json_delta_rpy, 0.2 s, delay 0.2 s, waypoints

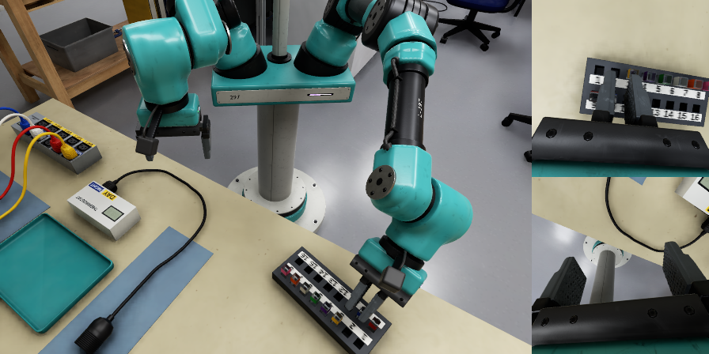R 636 -256 993, 0 0 -100, 0 -100 0, 94. L 906 41 882, 43 -52 -74, -77 -64 1, 15. Camera 1111 -129 1412, -68 5 -73, 7 100 1

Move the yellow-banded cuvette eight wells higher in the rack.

{"left": {"position": {"x": 0.9, "y": -30.8, "z": -1.6}, "rotation": {"roll": 1.6, "pitch": 1.5, "yaw": 0.0}}}
